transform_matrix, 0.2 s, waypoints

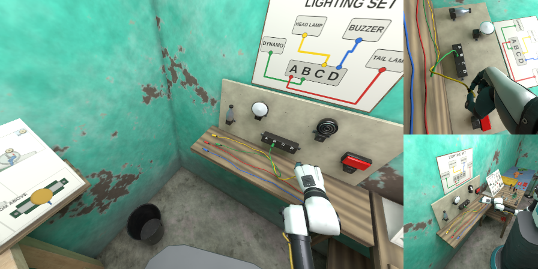R 514 -316 112, 65 -49 -58, 76 43 49, 1, tips 17 35 106, 18 57 108, 7 45 63, -10 43 56, -22 41 51. Base. Head 13 41. Camera 91 15 649, 71 17 -68, 22 -98 -1
matrix: -0.010 0.758 0.652 0.514 0.754 0.434 -0.493 -0.316 -0.656 0.487 -0.576 0.112; gripper: 0.001; thumb: 0.017 0.035 0.106; index: 0.018 0.057 0.108; middle: 0.007 0.045 0.063; ring: -0.010 0.043 0.056; little: -0.022 0.041 0.051
base: 0.000 0.000 0.000
head: 0.219 0.714

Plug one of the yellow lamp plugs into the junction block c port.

matrix: -0.207 0.678 0.705 0.527 0.692 0.611 -0.385 -0.274 -0.692 0.408 -0.596 0.110; gripper: 0.000; thumb: 0.019 0.046 0.101; index: 0.020 0.047 0.102; ring: -0.010 0.044 0.056; little: -0.021 0.041 0.052
head: 0.219 0.716
